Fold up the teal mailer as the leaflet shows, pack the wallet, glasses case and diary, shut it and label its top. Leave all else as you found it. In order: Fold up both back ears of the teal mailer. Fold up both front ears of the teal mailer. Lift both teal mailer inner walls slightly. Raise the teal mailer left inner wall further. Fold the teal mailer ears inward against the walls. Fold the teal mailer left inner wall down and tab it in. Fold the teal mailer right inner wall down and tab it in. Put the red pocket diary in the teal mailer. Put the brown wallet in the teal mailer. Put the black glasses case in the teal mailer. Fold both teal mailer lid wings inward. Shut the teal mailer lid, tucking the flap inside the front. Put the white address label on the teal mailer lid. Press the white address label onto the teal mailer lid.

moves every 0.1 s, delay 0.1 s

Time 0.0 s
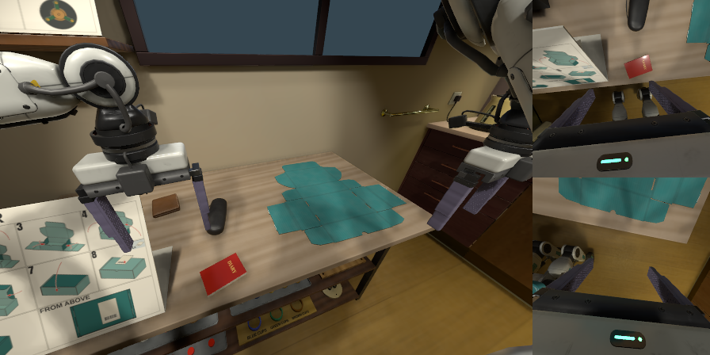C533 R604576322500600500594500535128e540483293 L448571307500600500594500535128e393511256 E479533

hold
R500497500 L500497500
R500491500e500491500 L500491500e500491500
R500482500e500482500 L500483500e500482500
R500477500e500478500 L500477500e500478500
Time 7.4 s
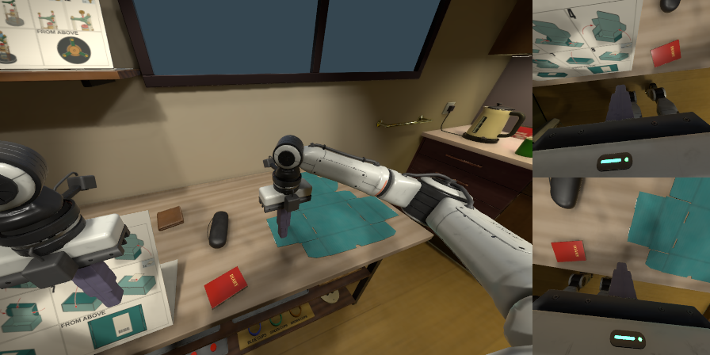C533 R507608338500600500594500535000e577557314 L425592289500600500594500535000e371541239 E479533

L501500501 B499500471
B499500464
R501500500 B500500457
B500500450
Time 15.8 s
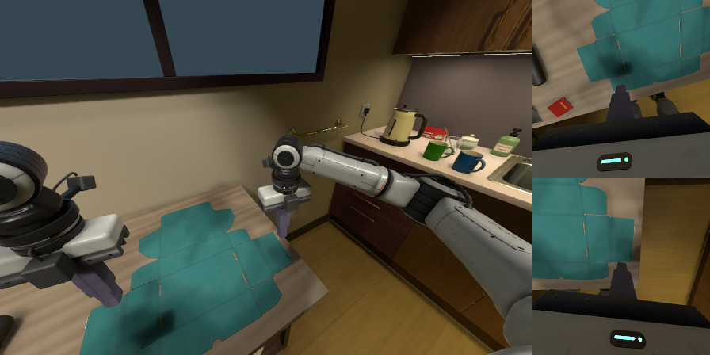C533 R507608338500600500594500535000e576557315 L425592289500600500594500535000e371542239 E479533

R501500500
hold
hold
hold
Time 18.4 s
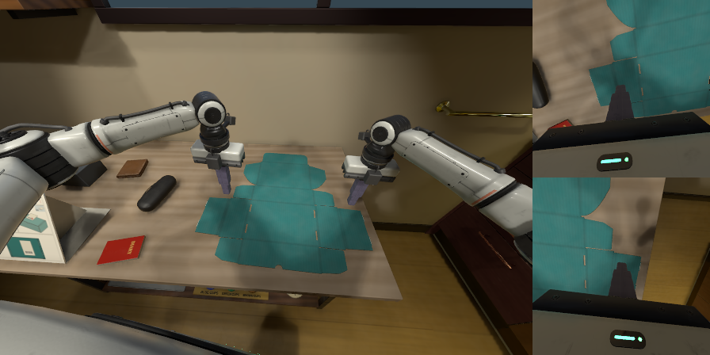C545 R566624343500600499599500485000e589557274 L463613347500600499599500484000e401548307 E512545

R499522526 L490534539501498499500e515509505
R498519511502499499500 L489536541501498500500
R500518503 L492531530502498500500
R500517501 L498523512
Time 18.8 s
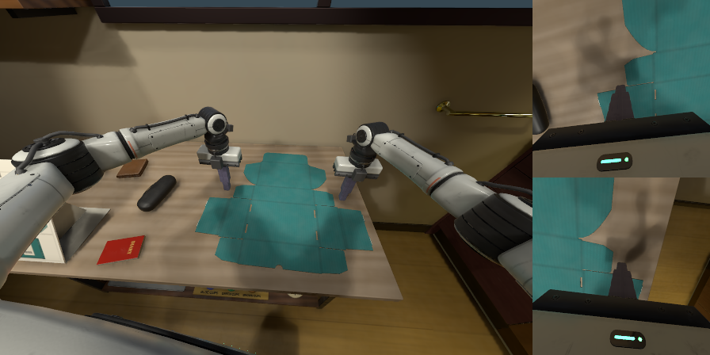C545 R566632352500600499599500487000e580558279 L459627363500600498599500487000e408552309 E512545

R499511500 L501517503
R499504500 L501516500
L501512501
L501505501
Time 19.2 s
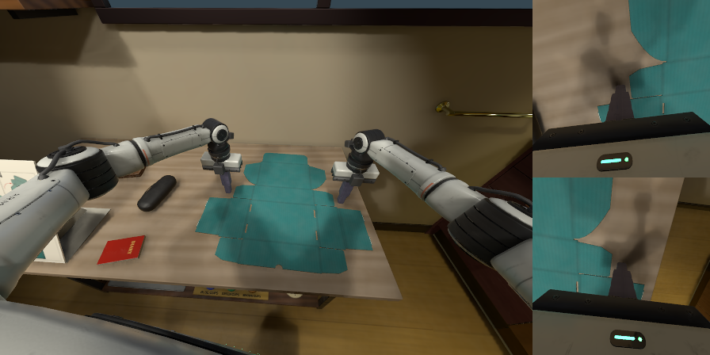C545 R566636352500600500599500488000e579560279 L458636366500600500599500488000e411556309 E512545

L501505501500500500500
hold
hold
R494504501 L505504501
R489503502 L510503501
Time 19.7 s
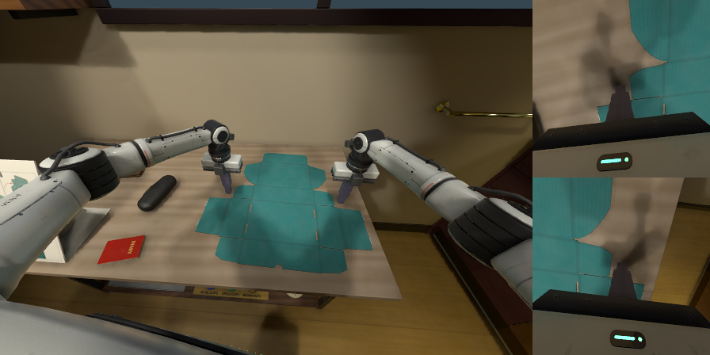C545 R566636352501600500599500487000e579560279 L458636366500600500599500488000e411556309 E512545

R484503503 L514503501
R486503503 L514503499
R489501502 L511501499
R493499501 L508499499
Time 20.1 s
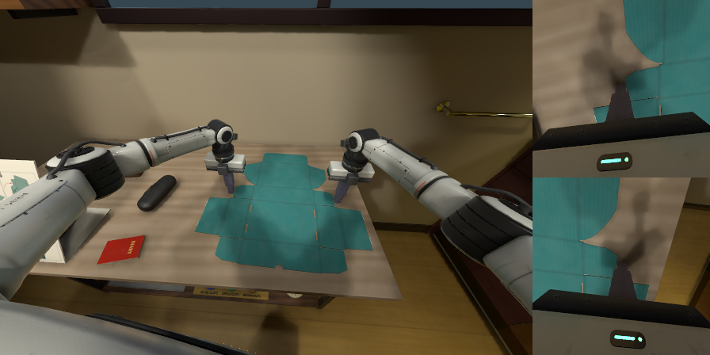C545 R563636353501600500599499487000e577560280 L461636366499600500599501488000e414556310 E512545

R493492501 L508492499
R491483501e503491502 L509483499
R487476502e502487503 L512476499
R484474502 L516474498
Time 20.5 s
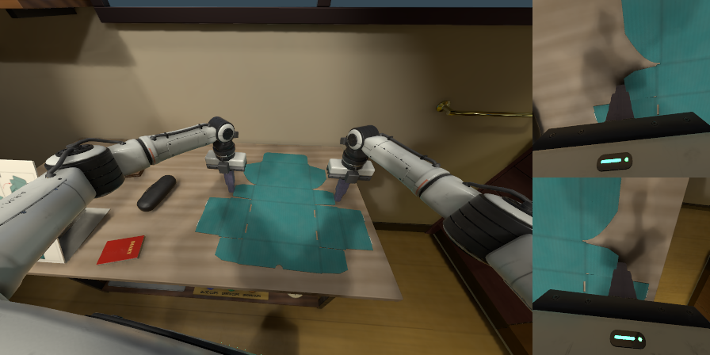C545 R562631353502600500599498487000e578556280 L462631366498600500599502488000e413554310 E512545

R492487501 L507487499
R508506499 L492505501
R514520498 L486520501
R510525499 L491525501e497507497
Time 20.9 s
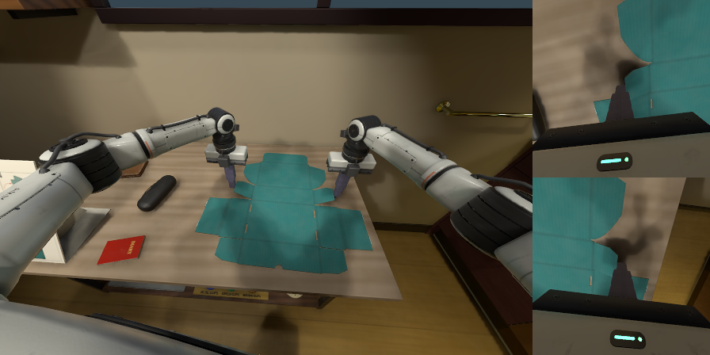C545 R562628353501600500599499488000e579556280 L462628366500600500599500487000e412553310 E512545

R499519500 L501519500
R492508501 L508508499
R488494502500500504500 L512493499500500496500
R486481502501500510500 L515480499499500490500
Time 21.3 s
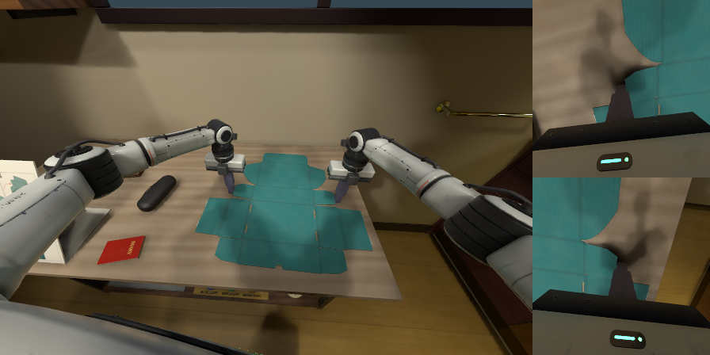C545 R562636353500600500599500488000e577559279 L461636365500600500599500487000e413556309 E512545

R478475503502500514500 L522475498499500486500
R473477503502500515500 L527477497498501485500
R466484503501499513500 L534484496498501487500
R463491504501500508500 L537491496499500492500
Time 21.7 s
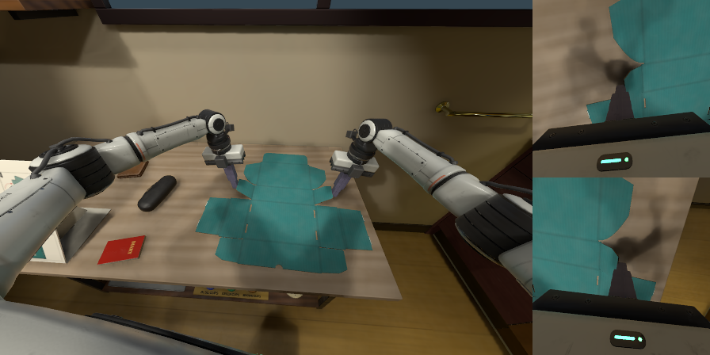C545 R556626354483599502598517487000e581557279 L468626365517599498598483488000e409554309 E512545

R463497504 L537496496
R463505504500500501500 L537504496
R468516503 L532516497
R475524503 L525523498e519508501
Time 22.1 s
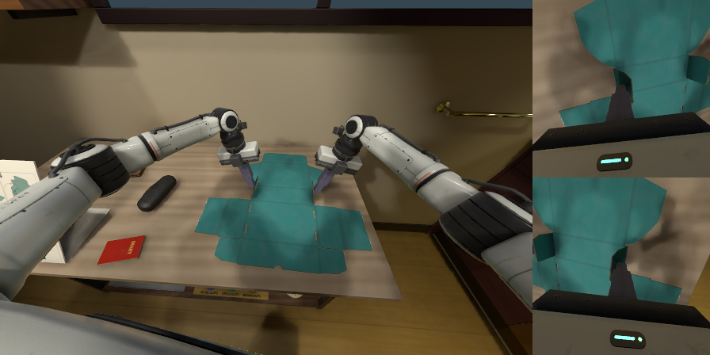C545 R539625356476597503596524488000e574558281 L484625363523597497596476488000e417556311 E512545

R485520502 L515519498e513506501
R494509501 L507509499e504503499
hold
hold
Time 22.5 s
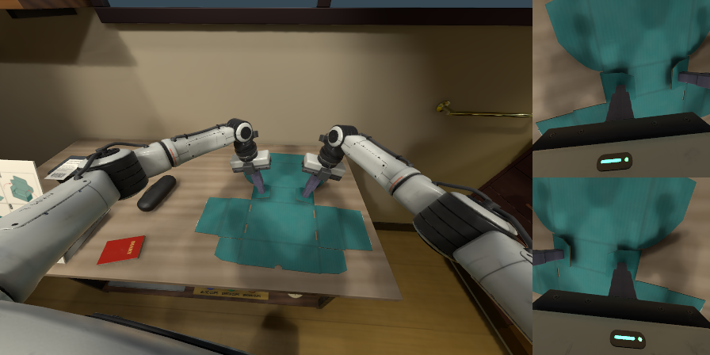C545 R532632356476597503596524488000e567560282 L492632362523597497596476488000e423558311 E512545

R500500500
hold
hold
R510488499500500498500 L489489502500500502500
R524472498499500495500e519483499 L475473504501500505500
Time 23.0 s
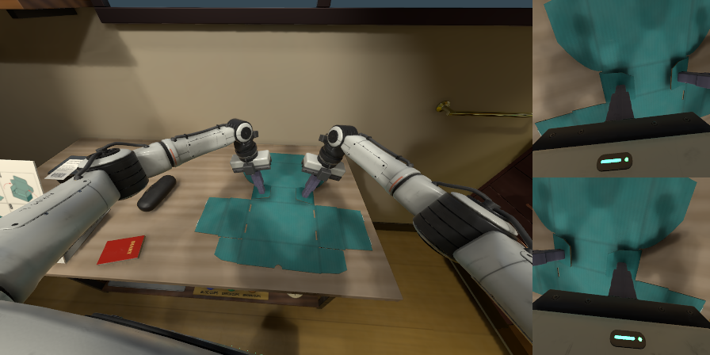C545 R532631356477597503596524488000e569560282 L491631362523597497596477488000e422557311 E512545

R538475497499500493500 L462475505501500507500
R546491495499500492500 L453491505501500508500
R540504483499500493500 L456503492500500507500
R525506467499500494500 L468506473500500506500
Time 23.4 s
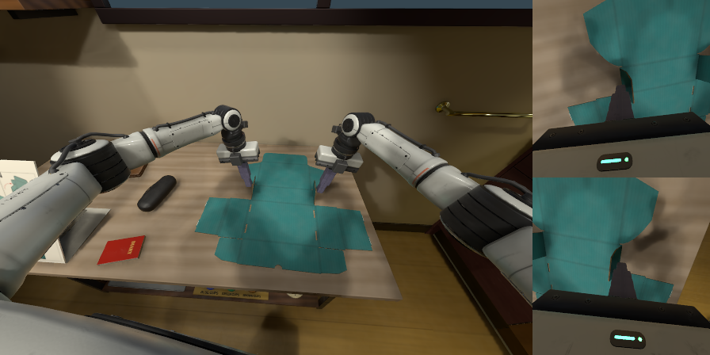C545 R550624354487599502598513487000e581557279 L474624364513599499598487488000e411553309 E512545

R514506454499500496500 L476506459500500505500e464499486
R509505449499500497500 L480505453500500503500e463499483
R507505447499500497500 L482505451500500502500e466499482
R505504447499500498500 L483505449499500503500
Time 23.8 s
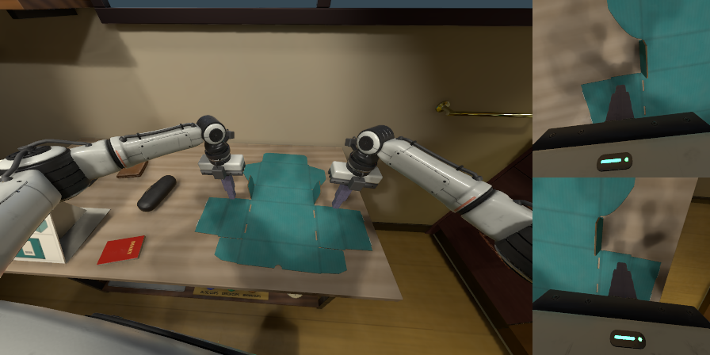C545 R556626333494600501599506487000e599562266 L463626345507600500599493487000e395553302 E512545

R505504447499500498500 L483504449499500503500
R506504447499500498500e526501471 L482505450499500503500
R506504447498500498500 L482505450499500503500
R505505448498500498500 L483504450500500503500
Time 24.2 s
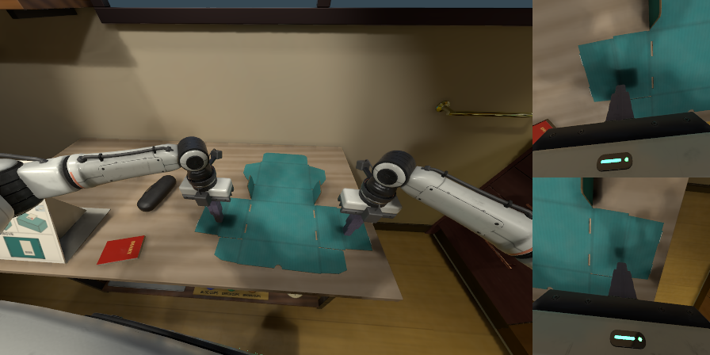C545 R558628313498600502599503487000e608563255 L456628326503600500599497487000e385553296 E512545

R503508464499500498500 L489508465
R500513486 L496514486499500501500
R498517498 L500517498
R499518501 L502517501
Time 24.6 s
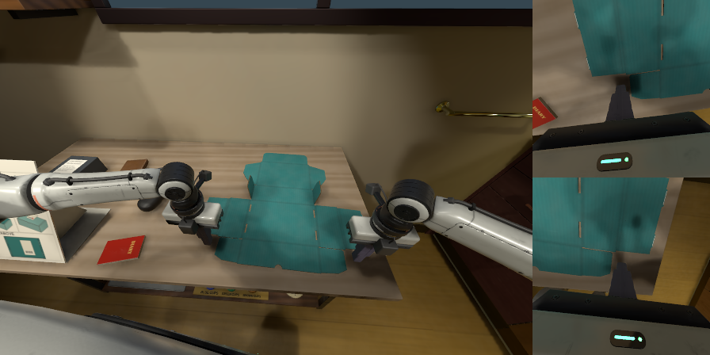C545 R559632297500600501599500487000e614565246 L450633311500600501599500488000e379554290 E512545

R499512500 L501511500
L500504500
hold
hold
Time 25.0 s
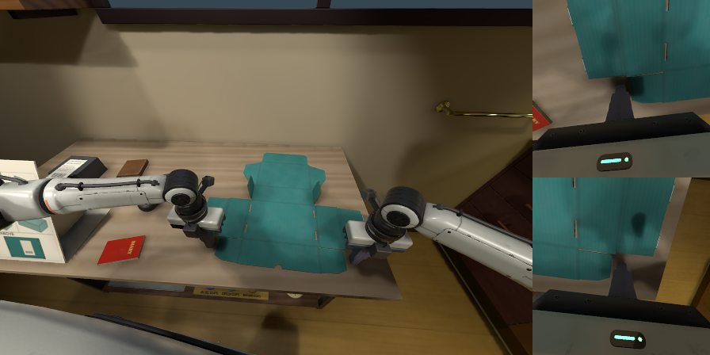C545 R559636297500600500599500487000e613566246 L451636311500600500599500487000e380555290 E512545

R494503501 L506503499e505499505
R488502502 L512503499
R485503502 L515503499
R488502502 L513502499
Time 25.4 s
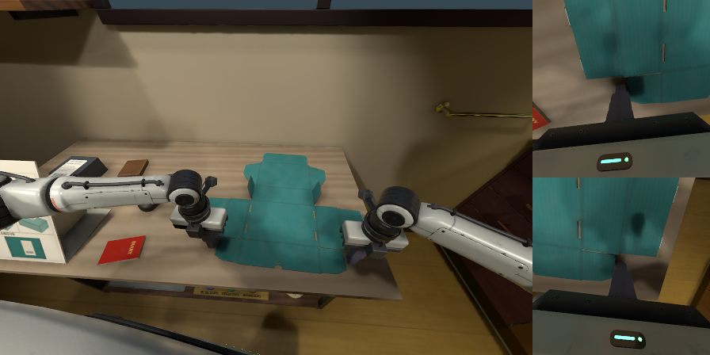C545 R556636298501600500599499487000e612567248 L453636311499600500599501488000e383556293 E512545

R491500501 L510500499
R494497501 L507497499
R493489501 L508489499
R491480501 L509480499
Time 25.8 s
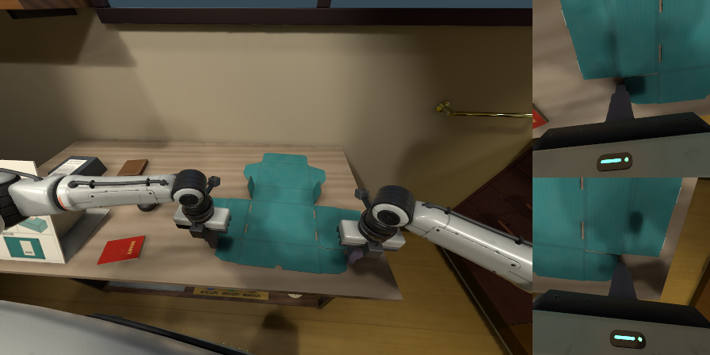C545 R555635298502600500599498487000e611567248 L454635311498600500599502488000e383556293 E512545

R486475502 L513475499
R486477502 L514477499
R497493501 L503493500
R512511499 L488511501
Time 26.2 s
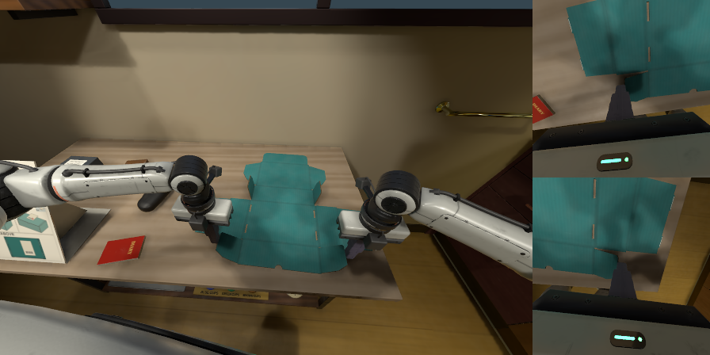C545 R553626298502600500599498487000e610565252 L457626311498600500599502488000e385553295 E512545

R514522499 L486522502
R506524499 L493524501
R497516501 L503516500
R490504502500500501500 L510504499500500499500
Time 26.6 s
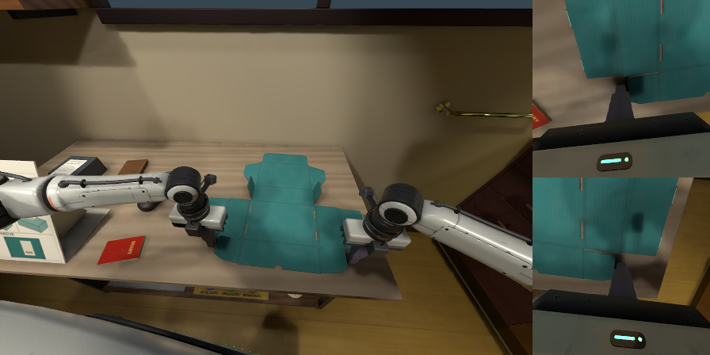C545 R557635297500600500599500487000e612567247 L453635311500600500599500488000e381555291 E512545

R487489502501500506500 L513490499499500494500
R484478502502500512500e508491495 L516478498499500488500
R477476502502500515500 L523475497499500485500
R471479503501499515500 L529479497499500485500e494493496
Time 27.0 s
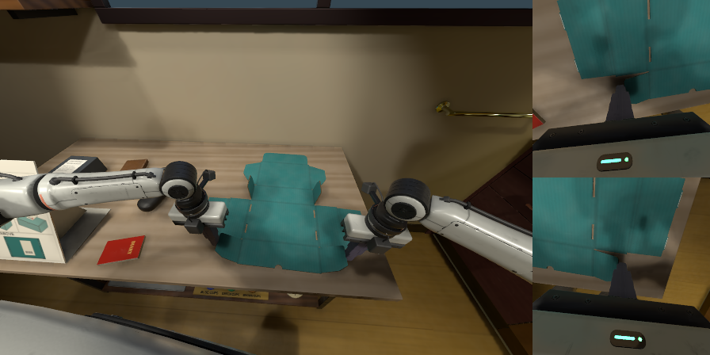C545 R552629299490599501599510487000e613566247 L457629311510599499599490488000e380554291 E512545

R465486503501499511500 L535486496499500489500
R465492504501500506500 L536491496499500494500
R464499504 L536498496
R464508504 L535508496
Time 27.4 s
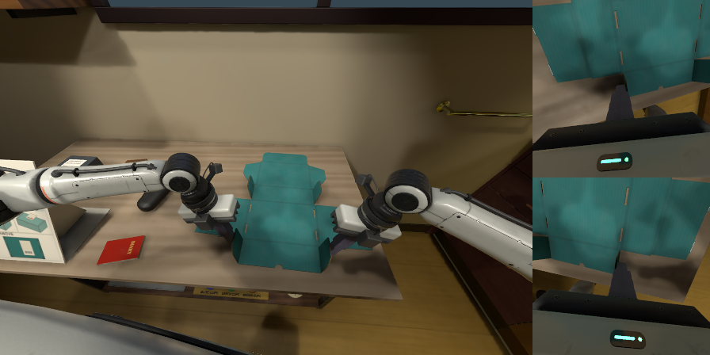C545 R535624300476597503596524488000e609567251 L474624308523597497596476488000e385555295 E512545

R469518504 L530519497
R477523503 L523524497
R488517501 L513516498
R495506500 L505506499
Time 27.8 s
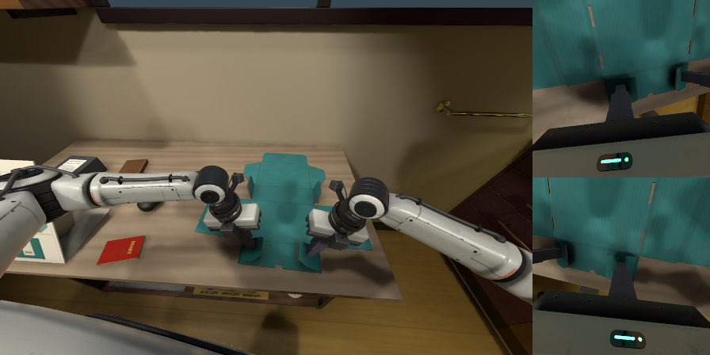C545 R525632302477597503596524488000e602573256 L484632307523597497596477488000e394561299 E512545

R499501500
hold
hold
R516483498500500497500 L484483501500500503500
R533469495499500494500 L467469502501500506500
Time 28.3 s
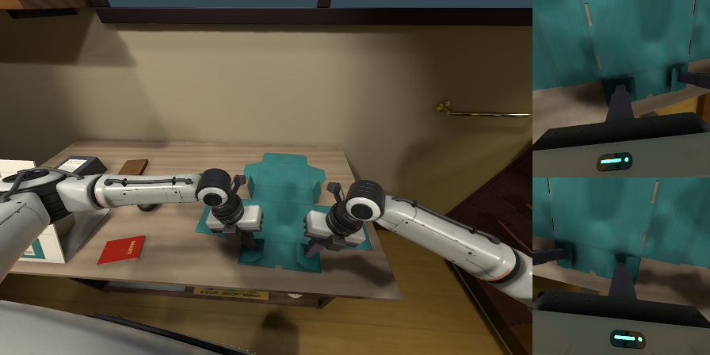C545 R526631301477597502597523488000e603571256 L484631307523597496597477488000e393559299 E512545

R545479494499500492500 L456479504501500508500e476477490
R552497496499500490500 L449497507501500510500
R555506504498500489500 L446506515501500511500
R556508511498500489500 L447508522501500511500
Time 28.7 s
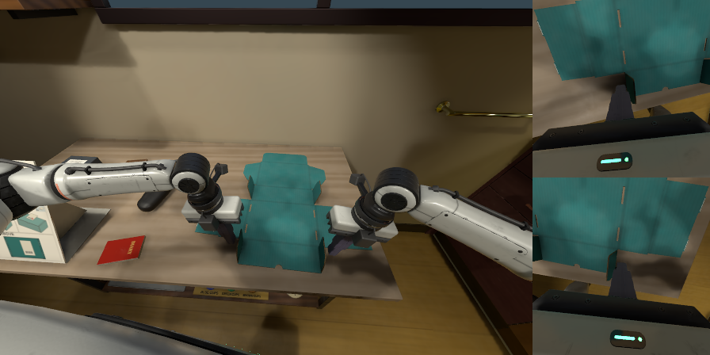C545 R543624299488599502598513488000e610566251 L467624309512599499598488488000e385553295 E512545

R556507516499500489500 L448507527501500511500
R556506517499500489500e507488497 L449506528501500511500
R556506517499500489500 L449506528501500511500
R552506516499500489500 L453507526501500511500
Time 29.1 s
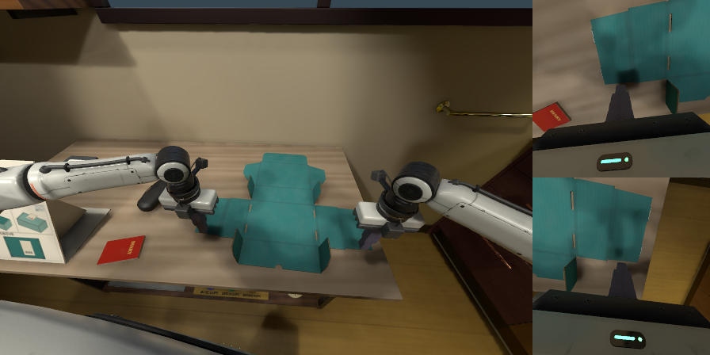C545 R568627305504600499599496488000e614561248 L443627320496600500599504488000e378550290 E512545

R531510509500500493500 L472511516501500507500
R509515503 L492515505
R500517500 L501516500
R498516500 L502515500e503502503
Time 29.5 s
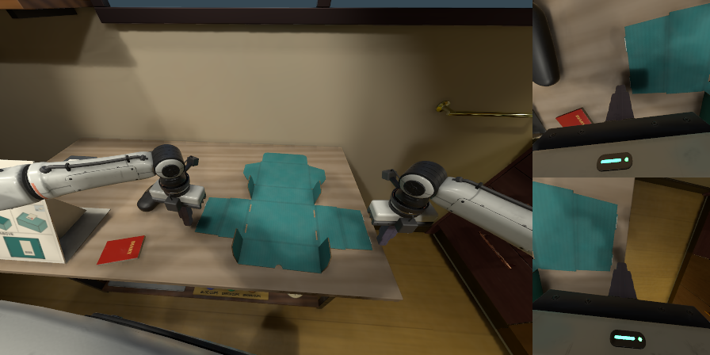C545 R583633309514599498598486488000e614561248 L431633328486599501598514488000e377551289 E512545

R498510500 L501510500
hold
hold
R494503501500500508500 L506504499499500492500
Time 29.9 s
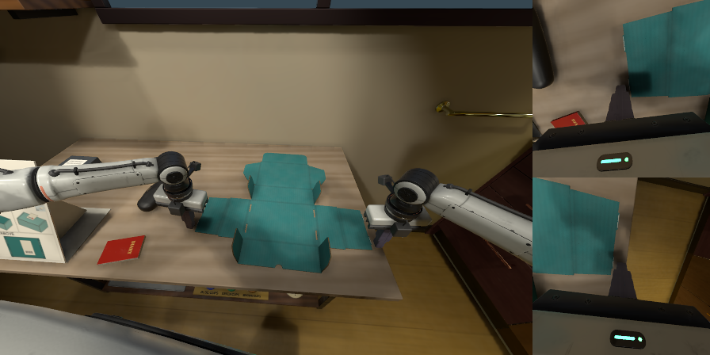C545 R583636309514599499598486488000e614562248 L431636328486599502598514488000e378551289 E512545

R489504501501500514500 L510504499498500486500
R486503502501500511500 L514504499499500489500
R488502501 L513503499
R492500501 L510500499
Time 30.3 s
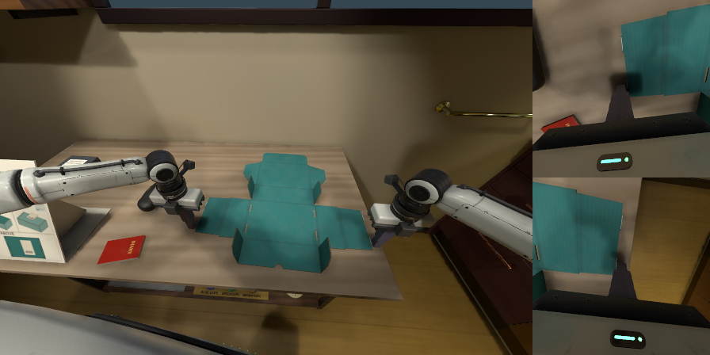C545 R580636310502600499599498487000e616562245 L433636328498600500599502488000e375550286 E512545

R492497501 L510497499
R491488501 L511489499
R488479501501499503500 L512480498
R483475502 L516475498
